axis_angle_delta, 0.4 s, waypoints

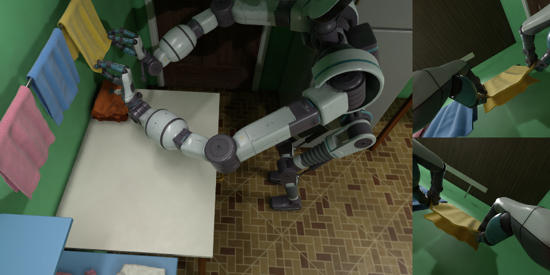R 985 -92 1151, 88 14 45, -47 11 88, 0, tips 20 43 155, 25 63 155, 4 61 155. L 984 90 1153, 88 -14 44, 46 11 -88, 0, tips 22 -45 154, 32 -62 155, 5 -60 154. Base. Camera 523 997 1963, 2 -59 -81, -100 -6 1

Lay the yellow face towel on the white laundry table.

right position: -14.7 0.2 5.1; rotation: 0.01 1.00 0.04 15.7; thumb: 0.5 3.6 -1.4; index: 0.4 -1.9 -0.8; middle: 0.2 -1.0 -0.5
left position: -14.7 -0.1 5.4; rotation: 0.03 1.00 -0.05 15.6; thumb: 0.3 -3.2 -1.3; index: -0.4 2.0 -1.0; middle: 0.1 0.8 -0.4
base: 0.0 0.0 0.0
